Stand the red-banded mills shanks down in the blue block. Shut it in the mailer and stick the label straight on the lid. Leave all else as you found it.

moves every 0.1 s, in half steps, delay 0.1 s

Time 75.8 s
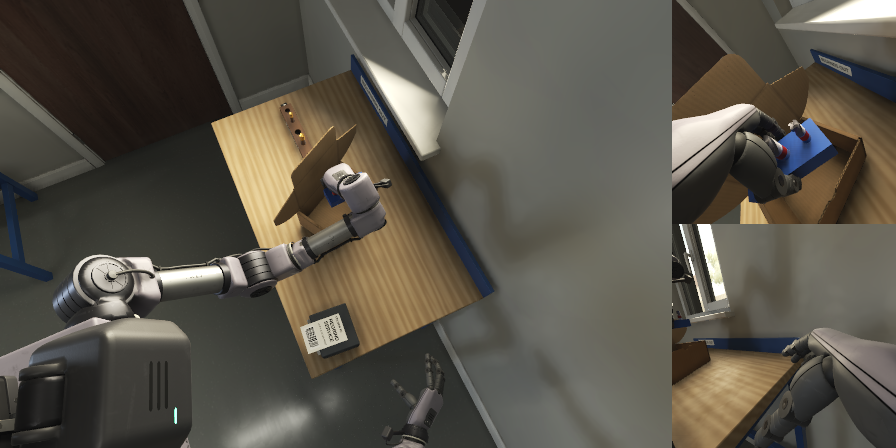C569 R538784254478560577579465550096t515488623i526605624m505606625r484606622l460602603e455750176 L495758373500600500547500412041t515482624i523425625m505425625r487426622l466427610e441731307

L480540509500466500500
L486534507500474500500
L492526504500484500500
L498516502500494500500
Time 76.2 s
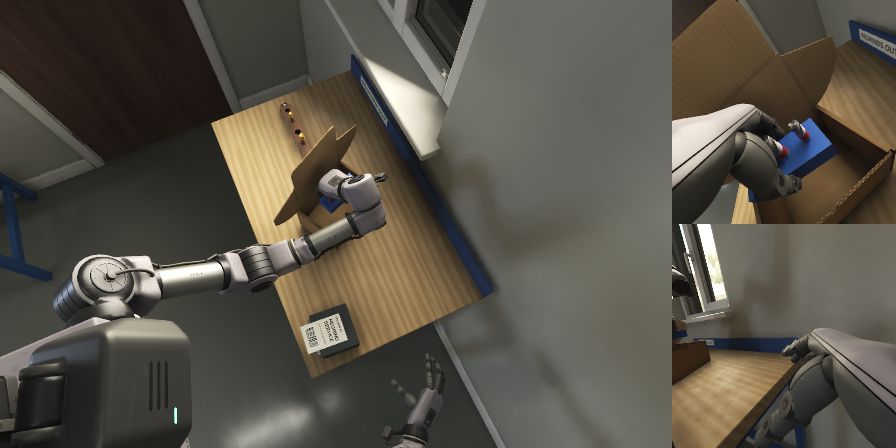C569 R538784254478560577579465550096t515488623i526605624m505606625r484606622l460602603e455750176 L490768375500600500570500428041t515482624i523425625m505425625r487426622l466427610e442730310

L500508502500498500500
hold
hold
hold
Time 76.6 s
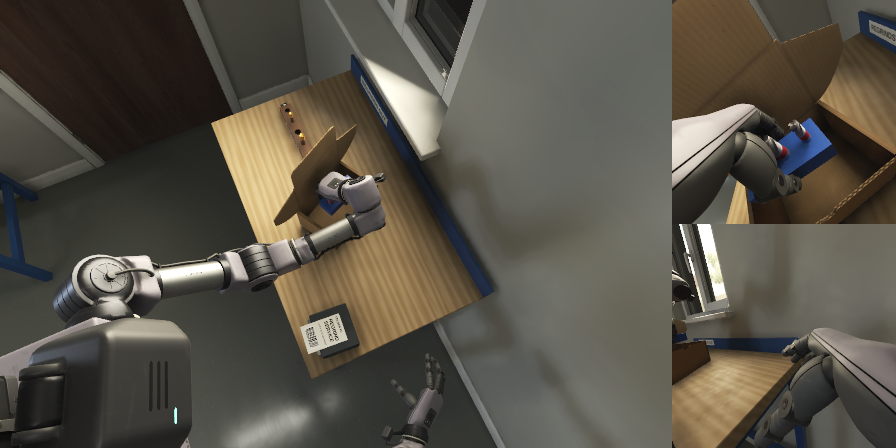C569 R538784253478560577579465550096t515488623i526605624m505606625r484606622l460602603e455750176 L490770375500600500571500429041t515482624i523425625m505425625r487426622l466427610e442730310

hold
hold
L502494502
hold
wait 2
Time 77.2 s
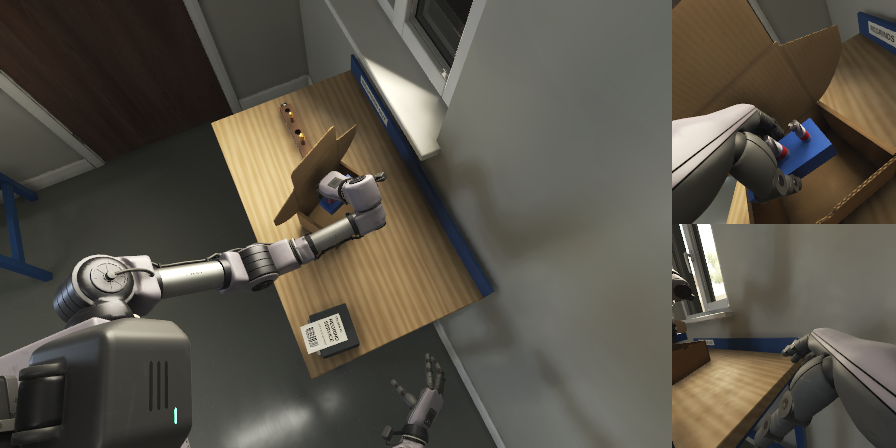C569 R538784254478560577579465550096t515488623i526605624m505606625r484606622l460602603e455750176 L490770375500600500571500429041t515482624i523425625m505425625r487426622l466427610e442730310

L498506500500502500500
L498518500500504500500
L498538500
L498554500500502500500
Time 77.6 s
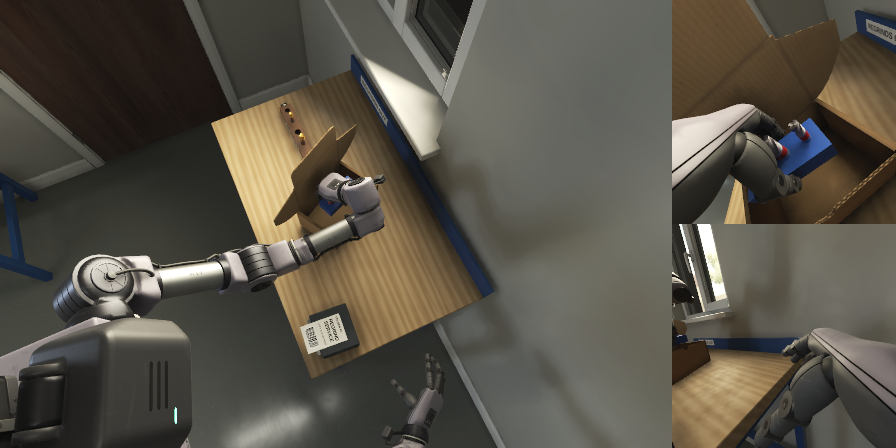C569 R538784253478560577579465550096t515488623i526605624m505606625r484606622l460602603e455750176 L490773375500600500570500428041t515482624i523425625m505425625r487426622l466427610e441731310

L498566500
L500572500
L502570502
L500566502
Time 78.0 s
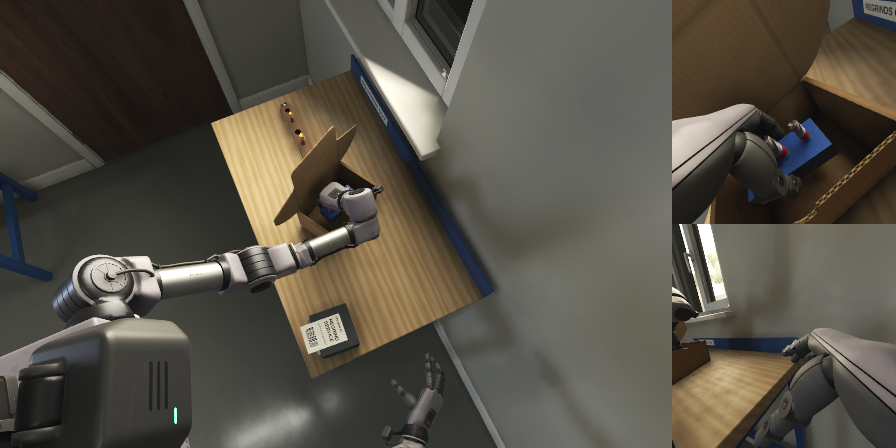C569 R538784253478560577579465550096t515488623i526605624m505606625r484606622l460602603e455750176 L490791375500600500569500428041t515482624i523425625m505425625r487426622l466427610e442730309

L500552502
L500536500
L502524500
L502512502
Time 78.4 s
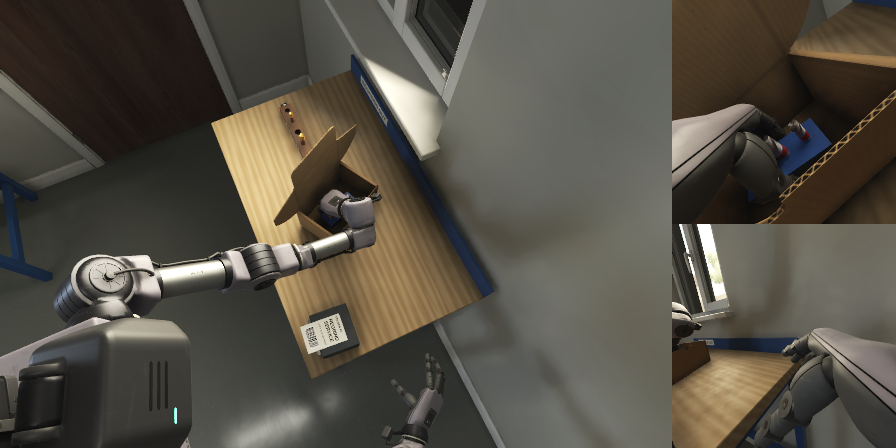C569 R538784253478560577579465550096t515488623i526605624m505606625r484606622l460602603e455750176 L489800375500600500569500428041t515482624i523425625m505425625r487426622l466427610e444728310

L502504502
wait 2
L498502500t502464488i499519495m500511497r500505499l500502500
Lt500487498i500507499m500504499r500502500l500501500
L500502500t500501500i500499500m500499500r500499500l500499500
